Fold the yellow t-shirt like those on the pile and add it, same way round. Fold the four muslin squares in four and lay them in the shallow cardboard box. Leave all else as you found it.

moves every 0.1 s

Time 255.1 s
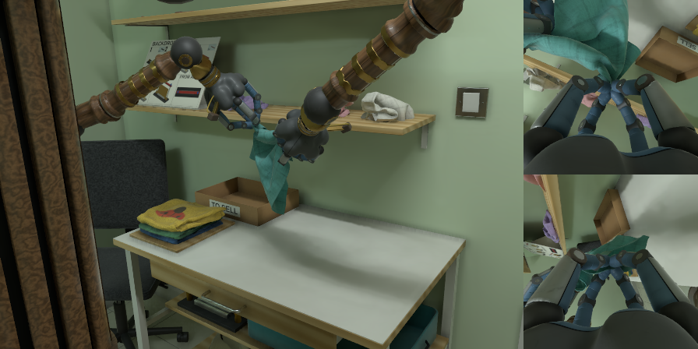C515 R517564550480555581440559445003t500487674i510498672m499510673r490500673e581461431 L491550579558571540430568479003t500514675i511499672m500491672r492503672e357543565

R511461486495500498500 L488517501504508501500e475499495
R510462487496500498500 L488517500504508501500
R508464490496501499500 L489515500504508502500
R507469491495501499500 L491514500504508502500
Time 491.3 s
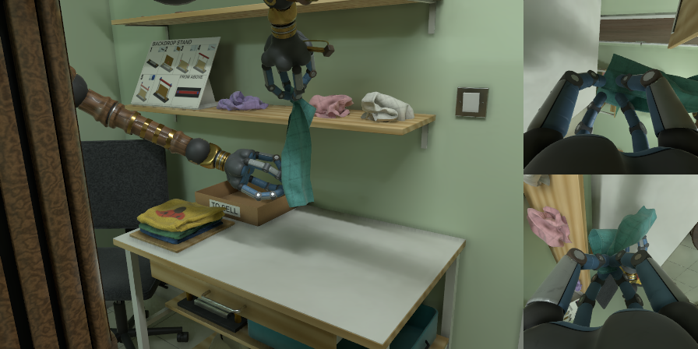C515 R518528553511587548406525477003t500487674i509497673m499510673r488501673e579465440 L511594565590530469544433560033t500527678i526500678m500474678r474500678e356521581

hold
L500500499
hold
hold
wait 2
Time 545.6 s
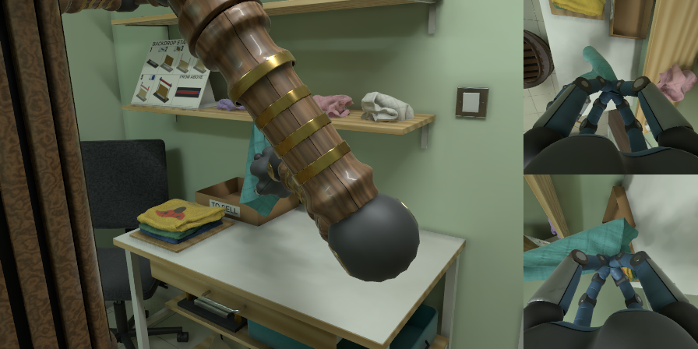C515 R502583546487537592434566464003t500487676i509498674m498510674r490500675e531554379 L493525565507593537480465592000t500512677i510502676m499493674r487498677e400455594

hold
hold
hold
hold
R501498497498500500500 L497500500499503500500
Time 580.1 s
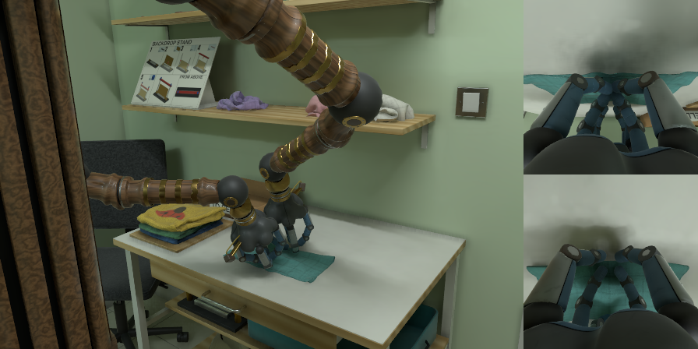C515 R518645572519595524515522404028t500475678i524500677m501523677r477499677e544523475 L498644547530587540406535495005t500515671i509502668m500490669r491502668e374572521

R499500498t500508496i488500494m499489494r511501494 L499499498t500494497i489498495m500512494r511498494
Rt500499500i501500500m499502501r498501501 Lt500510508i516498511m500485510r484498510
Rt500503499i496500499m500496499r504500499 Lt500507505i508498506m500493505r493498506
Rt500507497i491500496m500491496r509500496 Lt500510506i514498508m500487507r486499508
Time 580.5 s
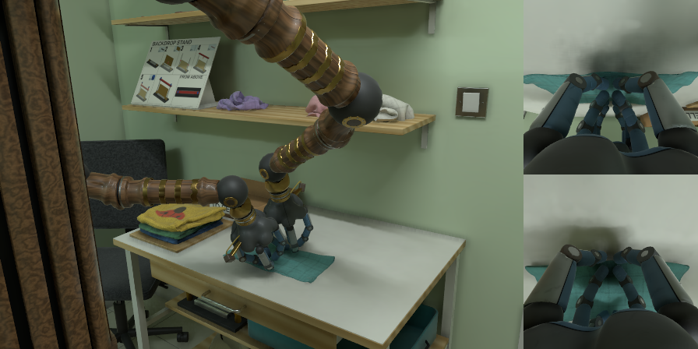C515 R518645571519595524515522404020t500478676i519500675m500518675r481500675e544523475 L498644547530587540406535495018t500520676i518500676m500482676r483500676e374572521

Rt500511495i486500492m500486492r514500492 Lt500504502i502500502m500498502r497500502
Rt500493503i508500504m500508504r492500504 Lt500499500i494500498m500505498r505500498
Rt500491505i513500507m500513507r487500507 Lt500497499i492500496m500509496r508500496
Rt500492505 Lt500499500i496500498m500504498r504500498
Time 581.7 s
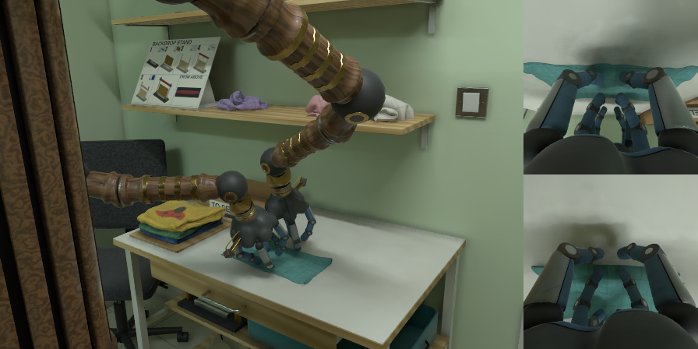C515 R519641573519595524516522404046t500469679i531500679m500535680r466500680e545521475 L498641547530587539406535495045t500535680i530500679m500471678r471500679e373571521

R502494503t500497500i503500500m500498499r501500499 L500496500t500500499i504500500m500495500r495500500
R502494503 L500496500499500501500t500498498
R503494504t500498500i503500500m500501500r499500500 L500496501t500501499i505500500m500495500r495500500
R502495504 L501497501i503500500
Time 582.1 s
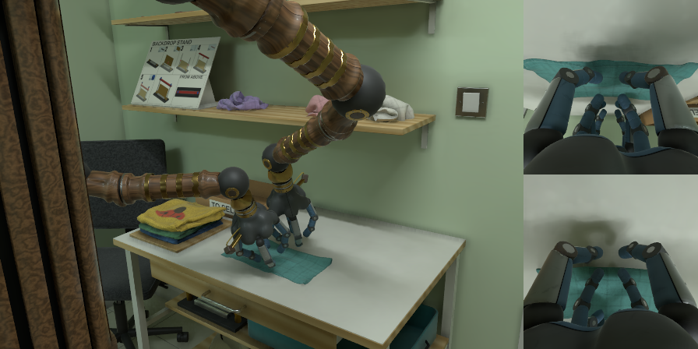C515 R520639575519595524515522404047t500467679i533500679m500534679r467500679e545519476 L499640547529588538406534494050t500535679i534500679m500466678r466500679e374571521

R502496503t500497500i503500500m500502500r497500500 L501498501t500504500i505500500m500495500r495500500
R502496502t500498500r498500500 L501498502499500501500
R503496502t500497500i503500500m500503500r497500500 L501497502t500504500i505500500m500495500r495500500
R503496503 L502497501499500500500
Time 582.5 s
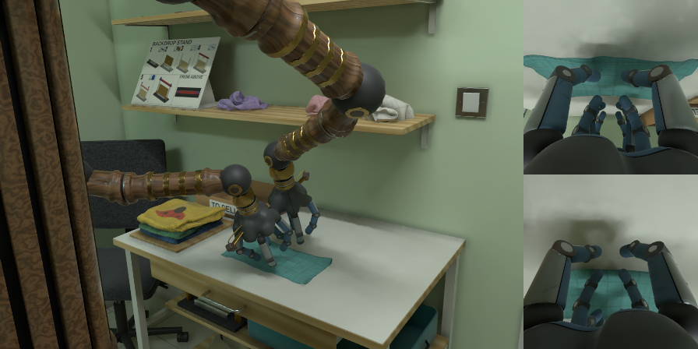C515 R521637576519595524516522404053t500463679i536500679m500536679r464500679e545519476 L500639548528589537406533494059t500539679i539500679m500461678r461500679e375571521

R503496503t500497500i503500500m500503500r497500500 L502498502t500504500i505500500m500495500r495500500
R502496503 L501498502499500501500t500503500
R502496502t500498500i503500500m500503500r497500500 L501498502t500504500i504500500m500496500r495500500
R502497502i502500500 L501498502t500503500i503500500m500497500
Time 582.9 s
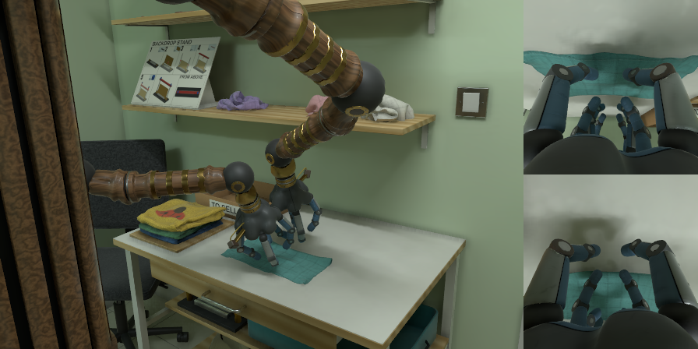C515 R523636578519595524516522404058t500461679i539500679m500539679r461500679e545518477 L501638549527589536405532493068t500544679i544500679m500456678r456500679e377571521

R502497502t500498500i503500500m500503500r497500500 L501498502500500500500t500505500i504500500m500496500r496500500
R501497502t500498500i502500500 L501498501499500500500i504500500m500496500r497500500
Rt500497500i503500500m500503500r497500500 L501499501t500504500i504500500m500495500r496500500
R500498501i502500500 L501499502499500501500t500503500i504500500r496500500
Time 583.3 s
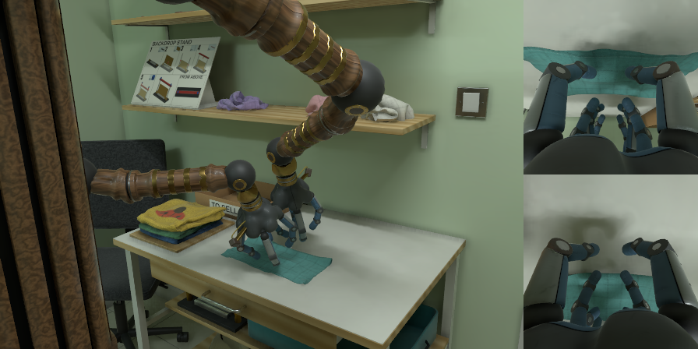C515 R523635579519595524516522404064t500458679i542500679m500542679r458500679e545517478 L501638550527590535405531493078t500549679i548500679m500451679r452500679e378571522

Rt500497500i503500500m500503500r497500500 Lt500504500i505500500m500496500r495500500
R501498500i502500500 L500499500t500504500m500496500r496500500
L499500500t500504500i504500500m500496500r496500500
Rt500499500 L499502500499500500500
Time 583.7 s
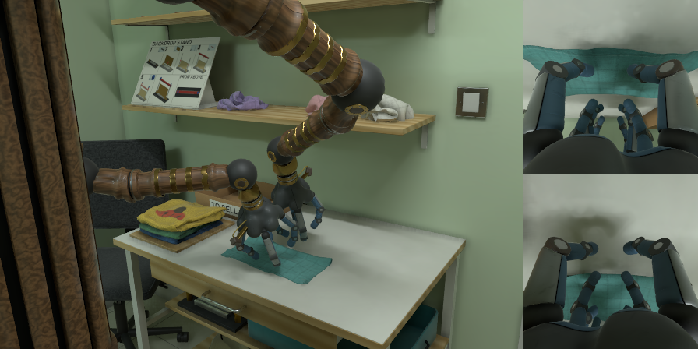C515 R524635579519595524516522404069t500456679i544500679m500544679r456500679e545517478 L502638551526590534405530493087t500554679i553500679m500447679r447500679e379571522

L499504500i502500500m500498500r498500500
L499505500t500501500
L499504499
hold
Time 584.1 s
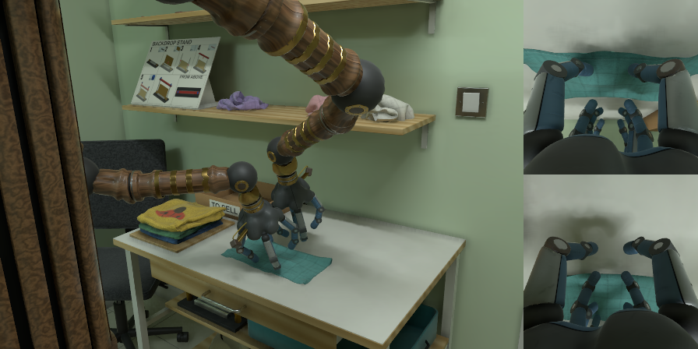C515 R524635579519595524516522404069t500455679i544500679m500544679r456500679e545517478 L502640551526591533405530492090t500555679i555500679m500445679r445500679e379571522

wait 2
L499500500
L499502500
L499503499
L499503499
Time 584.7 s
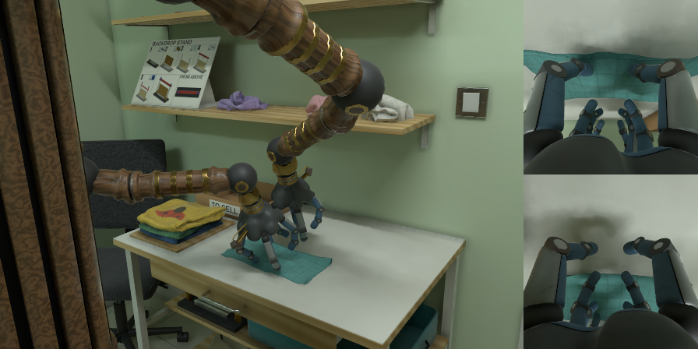C515 R524635579519595524516522404069t500455679i544500679m500544679r456500679e545517478 L502641551526591533405530492089t500554679i555500679m500445679r445500679e379571522

L499503499
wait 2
L500503499t500502501
hold
Lt500503501i501502500
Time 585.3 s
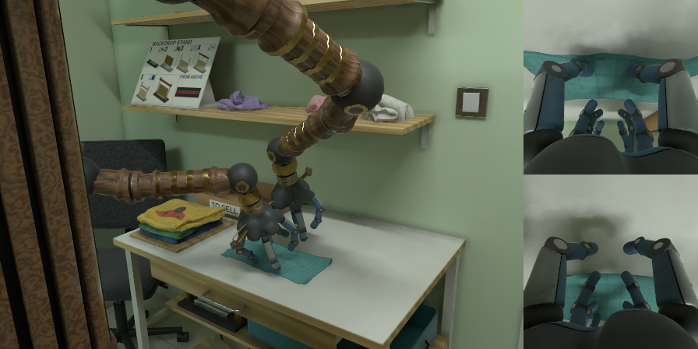C515 R524635579519595524516522404069t500455679i544500679m500544679r456500679e545517478 L501641551525591533405529492088t500553678i554499678m500445679r445500679e380571522

hold
L500502499t500504501
Li502502501
hold
Lt500504502
Li503502501
Lt500501501i499500500m500502500r502500500
L499503498t500496499i493500499m500507499r507500499
L499504498t500492498i487500497m500513497r513500497
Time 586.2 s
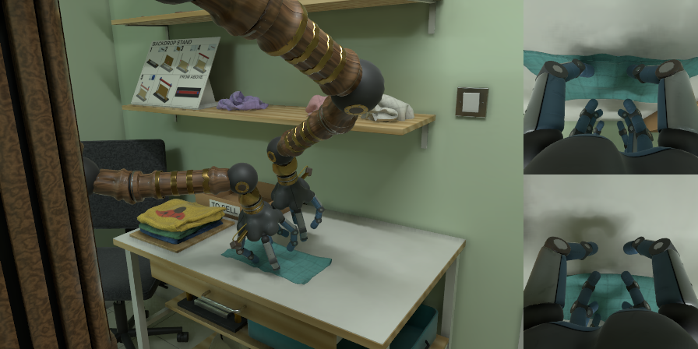C515 R524635579519595524516522404069t500455679i544500679m500544679r456500679e545517478 L501642551525591533405529492081t500550678i550500678m500449678r449500678e380571522

Lt500489497i483500495m500516495r517500495
L499502498t500490498i485500496m500515496r515500496
Lt500505503i508500503m500493503r493500503
Lt500507503i511500504m500490504r490500504
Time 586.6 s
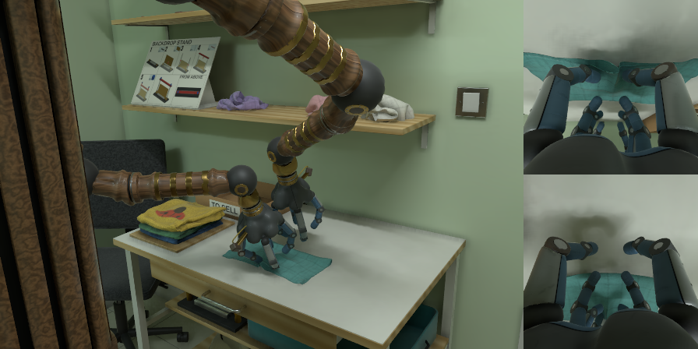C515 R524635579519595524516522404069t500455679i544500679m500544679r456500679e545517478 L501642550526591533405530492065t500543677i542500677m500458677r458500677e379571521

L498500498
Lt500505502i502500501m500498501r498500501
L498502498t500504502
Lt500499500i495501499m500506498r506500498
L498503497t500493498i488501497m500513496r514500496
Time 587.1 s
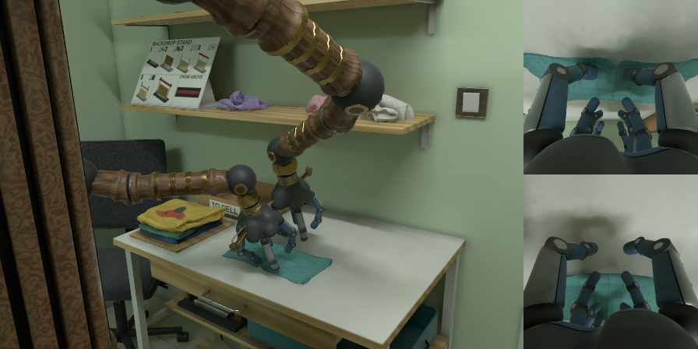C515 R524635579519595524516522404069t500455679i544500679m500544679r456500679e545517478 L501642550526591533405530492069t500543678i545499678m500454678r454500678e379571521

Lt500488496i480501493m500521493r521500493
Lt500487496i480500493m500520493r520500493
L498500498t500490497i486500495m500514495r514500495
L498500498t500510505i514500507m500486507r486500507
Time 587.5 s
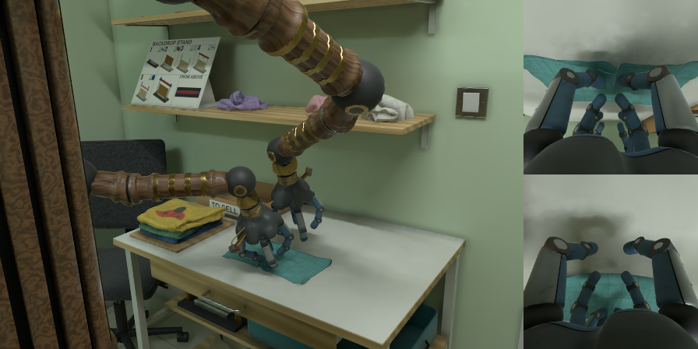C515 R524635579519595524516522404069t500455679i544500679m500544679r456500679e545517478 L501643549526591533405530492033t500529673i523500671m500476671r477500671e378572521

L498500498t500511506i517500508m500484508r484500508
Li514500506r486500506
L498501498t500506503
Lt500506502i504500501
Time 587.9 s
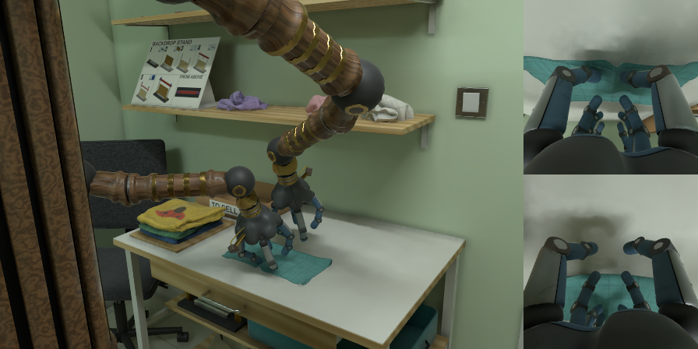C515 R524635579519595524516522404069t500455679i544500679m500544679r456500679e545517478 L500643549526591533405530492056t500536677i538499678m500461679r461500679e378572520

L499502499t500507502
Li504501501
Lt500508503i504501502
Lt500503502i501501501m500501500r502500500
L498503498t500499500i495500499m500506498r507500498
Lt500493498i488500496m500514495r514500495
L499503498t500488495i481501492m500521491r520500491
